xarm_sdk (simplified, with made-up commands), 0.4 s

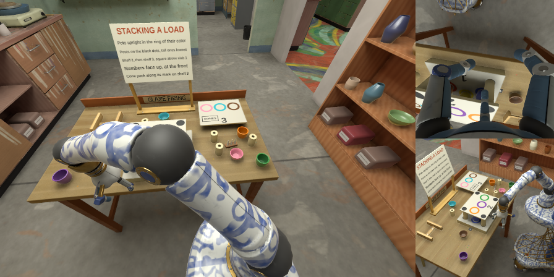R 320 434 153, 6 -14 -99, 41 91 -10, 91, tips 0 -28 147, 56 33 147, -58 34 146. Base. Head -6 49. Camera 18 143 738, 66 -7 -75, -10 -99 0
arm.set_servo_cartesian([319.9, 434.2, 152.6, -174.0, 6.1, 156.4])
arm.set_gripper_position(546)
arm.move_thumb(0.0, -28.3, 147.0)
arm.move_index(56.4, 32.5, 146.8)
arm.move_middle(-58.4, 34.0, 146.2)
base.move(0.0, 0.0, 0.0)
head.move(-5.7, 48.7)

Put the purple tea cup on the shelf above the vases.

arm.set_servo_cartesian([321.4, 467.2, 133.3, -180.3, -0.2, 151.4])
arm.set_gripper_position(549)
arm.move_thumb(0.0, -28.2, 147.1)
arm.move_index(56.4, 32.5, 146.7)
arm.move_middle(-58.3, 33.8, 146.2)
